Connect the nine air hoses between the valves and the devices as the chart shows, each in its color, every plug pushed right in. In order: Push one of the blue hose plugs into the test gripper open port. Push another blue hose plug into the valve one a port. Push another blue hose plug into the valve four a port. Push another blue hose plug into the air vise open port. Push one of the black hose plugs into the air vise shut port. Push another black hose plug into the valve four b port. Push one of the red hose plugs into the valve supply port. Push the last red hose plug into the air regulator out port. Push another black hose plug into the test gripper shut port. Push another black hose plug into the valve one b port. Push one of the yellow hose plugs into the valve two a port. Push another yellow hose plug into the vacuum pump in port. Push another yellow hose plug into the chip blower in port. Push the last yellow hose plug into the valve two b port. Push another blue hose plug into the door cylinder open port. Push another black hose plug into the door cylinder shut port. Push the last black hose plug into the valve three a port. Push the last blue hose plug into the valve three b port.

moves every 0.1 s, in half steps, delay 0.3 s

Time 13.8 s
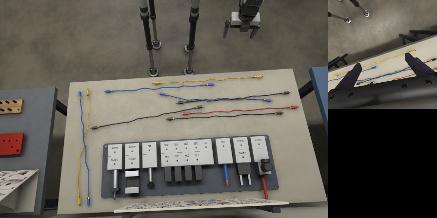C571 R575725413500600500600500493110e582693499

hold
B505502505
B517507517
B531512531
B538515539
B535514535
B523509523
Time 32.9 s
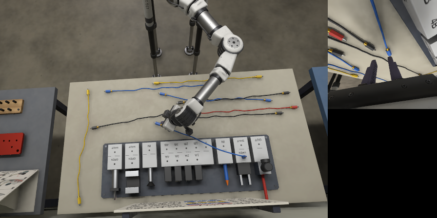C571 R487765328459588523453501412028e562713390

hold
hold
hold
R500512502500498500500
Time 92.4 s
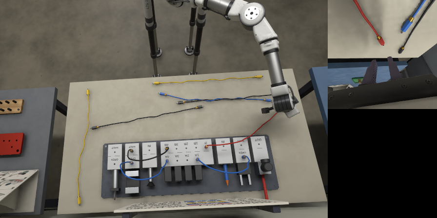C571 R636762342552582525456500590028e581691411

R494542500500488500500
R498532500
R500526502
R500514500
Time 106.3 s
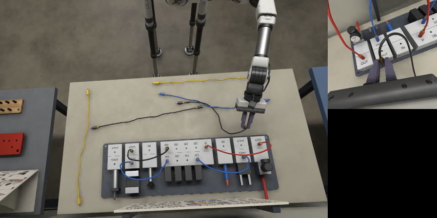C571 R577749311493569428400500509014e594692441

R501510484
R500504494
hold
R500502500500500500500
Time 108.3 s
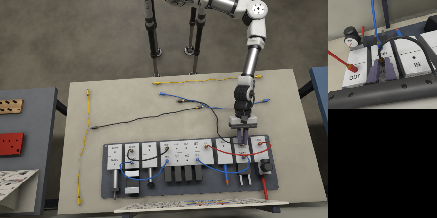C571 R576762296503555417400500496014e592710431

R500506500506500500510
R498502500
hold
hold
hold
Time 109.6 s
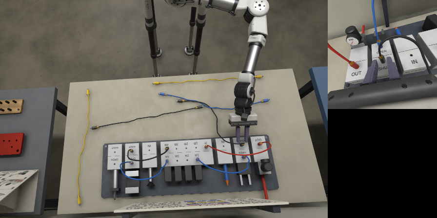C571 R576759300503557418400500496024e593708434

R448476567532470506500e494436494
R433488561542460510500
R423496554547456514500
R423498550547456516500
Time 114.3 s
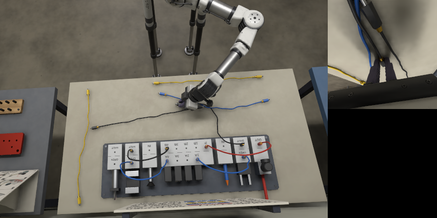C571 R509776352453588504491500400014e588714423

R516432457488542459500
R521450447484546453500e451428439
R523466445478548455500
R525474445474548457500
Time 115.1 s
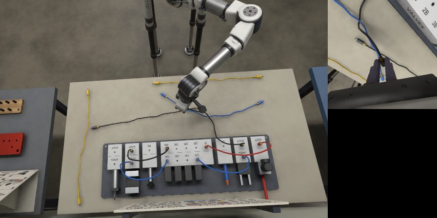C571 R514752338502600498442500418014e575686405

R525482447459548472500
R523490443457548476500
R521500439455546482500
R518516431459542488500
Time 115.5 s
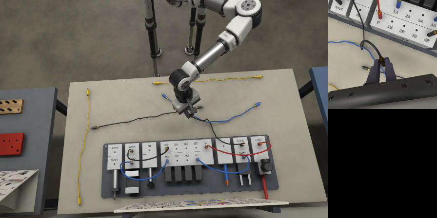C571 R520747326521592467417500444014e573679406

R514530425462536492500
R508542424470530494500
R506544428476524497500
R503536444482516499500e501550488
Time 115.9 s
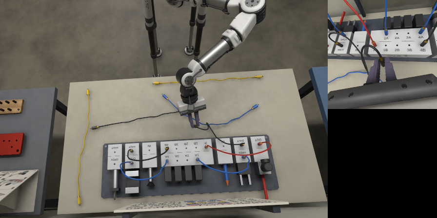C571 R524747313517573434403500475014e578681411

R502526464488510501500
R501514482
R500506494498502500500
hold
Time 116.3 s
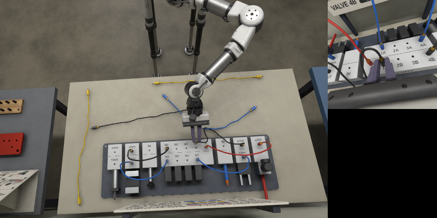C571 R525755298506559420400501493014e580694409

hold
hold
hold
hold
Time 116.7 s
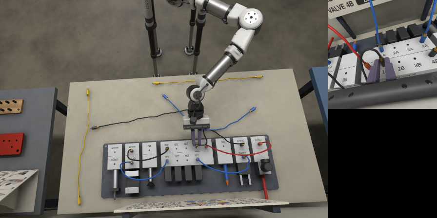C571 R525757296503557418400500496014e580697409

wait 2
R500506494
R501512488
R501514490
R502514494
R502516496
R500518498
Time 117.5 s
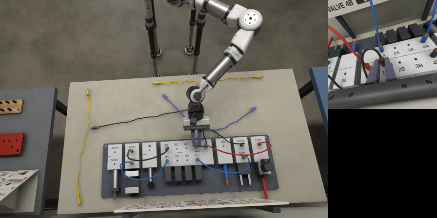C571 R525758294504557418400500496014e579698408

R500524500
R500530500
R500534500
R500538500
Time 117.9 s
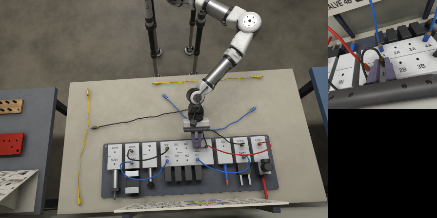C571 R525760293504557418400500496014e579700408

R500534500
hold
hold
R500532500510500501514
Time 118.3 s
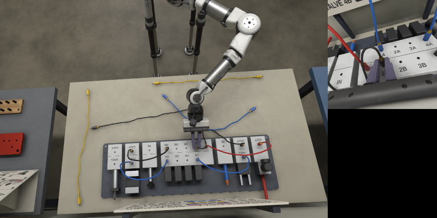C571 R525761293504555416400501496013e580703408

R500522500510500501511
R500512500
Re496482496
R498496498
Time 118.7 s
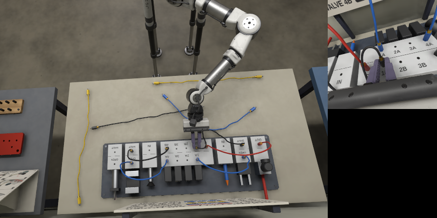C571 R525761293504554416400501496013e580704408

hold
hold
hold
hold
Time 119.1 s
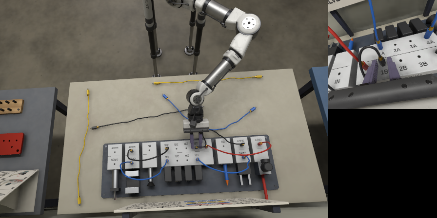C571 R525763293503557418400500496024e579702407

R501490514
R500478530
R499462552
R494454570e526460545
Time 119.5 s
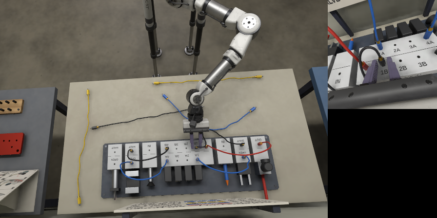C571 R525763294503558418400500496024e579701407

R496454586502502500500e527450555
R495462596508506500500e529446566
R497474606514512501500e526440575
R496486616518518501500e520430585
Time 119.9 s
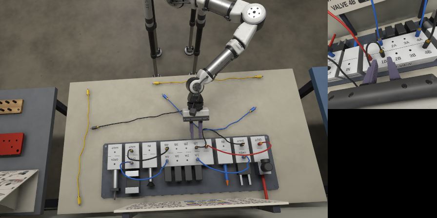C571 R525754306503558418400500496024e583696414

R500496622522522499500e521450595
R506500622524524497500e523474603
R526502618530530496500e520476617
R548504609536536492500e502452612
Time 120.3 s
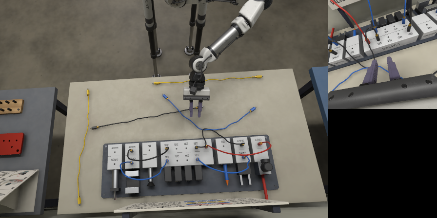C571 R524749330496566425400500506024e589683430

R566506588539540490500e495462590
R575506568539540488500e503498562
R583508560539542484500e506514540
R595510559541546478500
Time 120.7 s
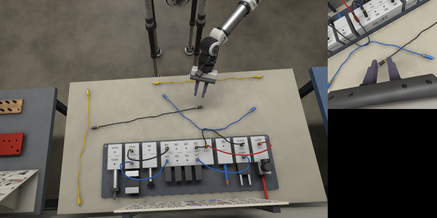C571 R532750354484582444404502529024e592676454

R603510559541548474500e502510502
R605508560542550470500e506516496
R607510560538550466500e500500492
R607510560534550462500e500500494
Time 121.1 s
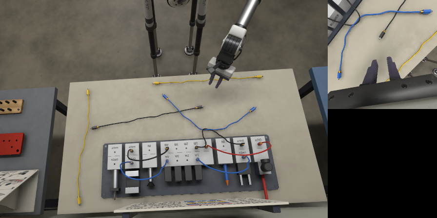C571 R551751367484596475419501558024e593676464

R609514556530550458504e498494500
R614520550526548455500e500504502
R616528538522548453500e505514512
R619538526516546455500e503512510
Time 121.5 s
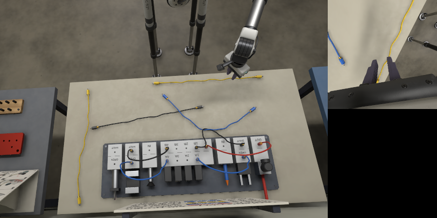C571 R573754380505600503446500584024e593677464

R613544516512542459500e502506508
R602542507508536462500
R578536502506528470500
R554526501503518480500
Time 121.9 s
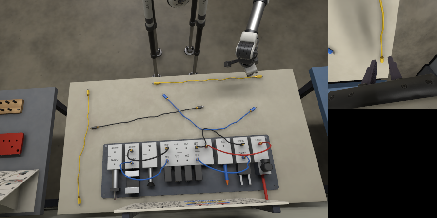C571 R598760387539592509477500597028e594679466

R532514500501512488500
hold
R502502500
hold
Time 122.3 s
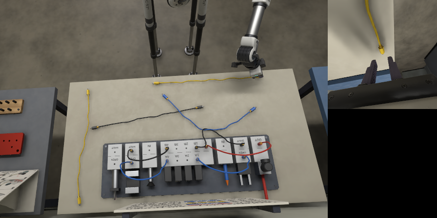C571 R612767388556583503495500600028e594680467

hold
R500516502
R500530504
R498536502
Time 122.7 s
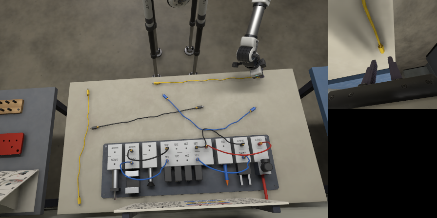C571 R613768388557582502496500600028e594680467

R500534502
R500530502
R500524500
R498514500
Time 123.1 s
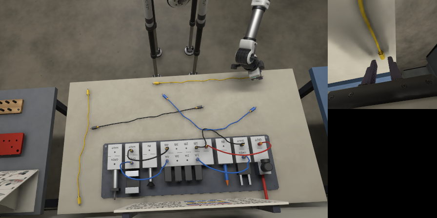C571 R613774388557582502496500600028e595683466

hold
R500504500500500502472
hold
hold
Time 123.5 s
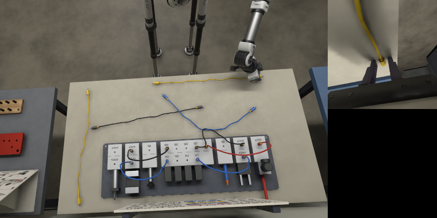C571 R613777389558582502496500600028e596686465

hold
hold
hold
hold
hold
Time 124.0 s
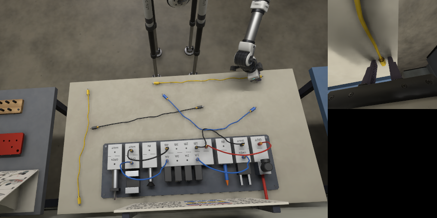C571 R613777389557582502496500600028e596686465

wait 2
R500488500
R496470500500498500500
R474452491500492506500
R449446481499484516500
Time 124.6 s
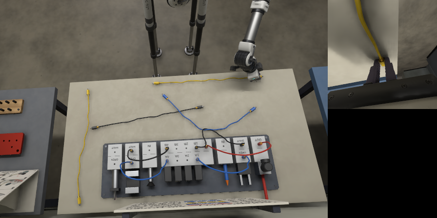C571 R613777389557582502496500600014e596686465

R418456468497474526500e500496470
R394470460494468532500e504514460
R382478456492464536500
R380480456490464536500
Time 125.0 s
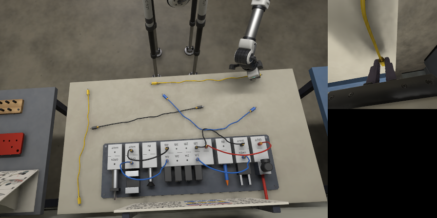C571 R607769387552585505490500600014e594681464

R380480456486464535500
R378480456484462535500
R378480456480462535500
R378480456478462533500
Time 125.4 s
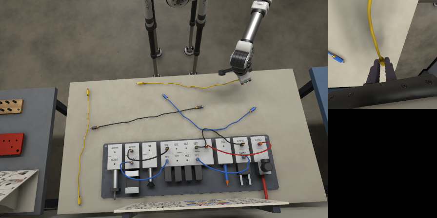C571 R583763378528595510466500594014e595685455

R378480458476462531500
R376480460474462531500
R378482460472462529500
R380482460469462526500
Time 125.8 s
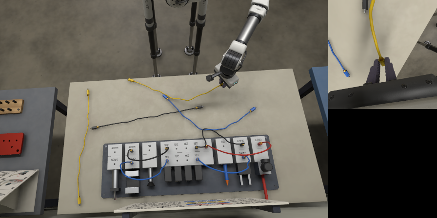C571 R557758369502600501441501581014e595690449

R382480454467462524500e494528464
R391478442467462522500
R414478419469466518500
R443478397471470515500
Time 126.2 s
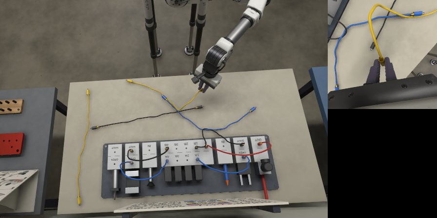C571 R531754360485597480420501561014e595695444

R474478382475476511500
R494480378480480507500
R507480374482482505500
R509484374480482505500
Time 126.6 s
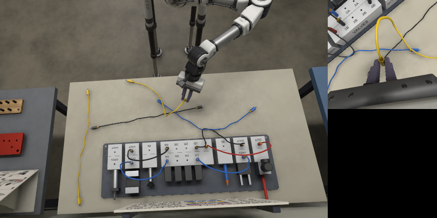C571 R513749344481587455408500538014e592699431

R510492380478482503500
R510504386478480503500
R509518396478478503500
R509530406476476501500
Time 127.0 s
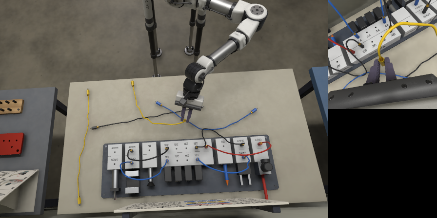C571 R512745318484579441403499525014e585701417

R506540416474476501500
R506542426476478501500
R505536444482482499500
R504526462486488497500
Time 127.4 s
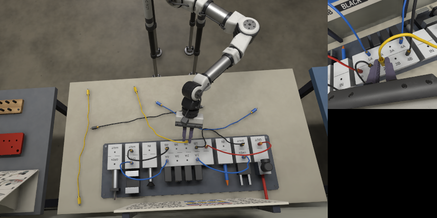C571 R514749295493569428400500510014e578709406

R503514482492494498500
hold
hold
hold
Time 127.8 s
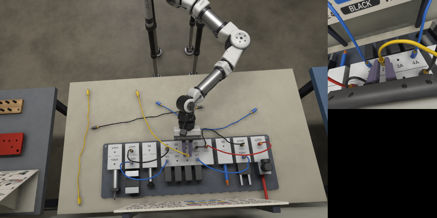C571 R514756283503559419400500497014e571719400

R500502498
R500506492
R501512488
R501514490
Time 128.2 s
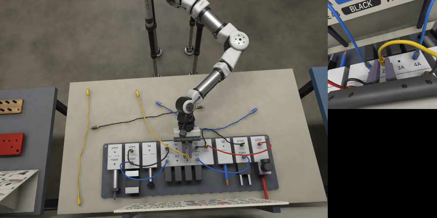C571 R515756282504558418400500496014e571720399

R500514494e496500496
R500514496
R500516498
R500520500
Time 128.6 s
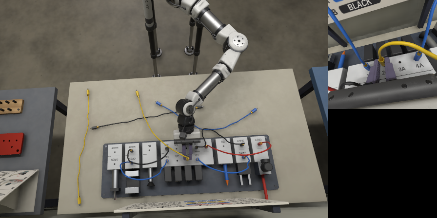C571 R515759280504558418400500496014e570721399

R500524500
R500528498
R500532498
R500526498
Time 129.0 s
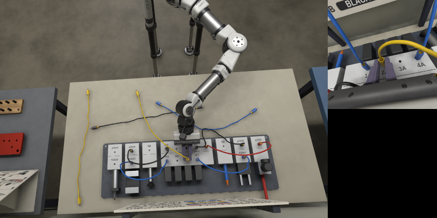C571 R515761280504557418400500496014e569722398

hold
hold
R500514498504500500515
R500506498504500500510
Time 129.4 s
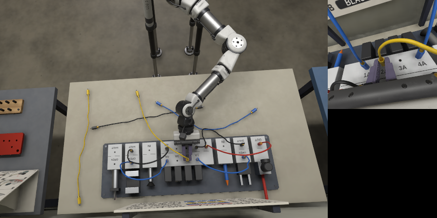C571 R515762280504556417400500496014e569724399

R500504498
hold
R500498500502500500500
hold
